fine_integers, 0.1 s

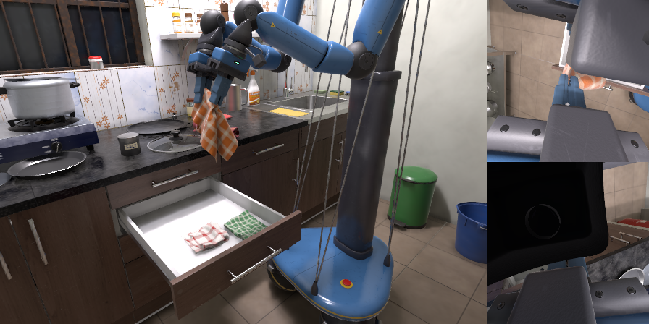R 562 -62 1044, 35 22 -91, 91 15 39, 7. L 549 17 1054, 41 -13 -90, -91 -16 -39, 3. Base. Camera 873 728 1182, -46 -81 -37, -86 50 -4
56196,-6184,104414,18667,22783,6082,711,54860,1723,105372,-21867,19096,-6003,254,0,0,0

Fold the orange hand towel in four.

56214,-6161,104407,18669,22795,6096,502,54900,1749,105344,-21867,19097,-5978,420,13,12,2
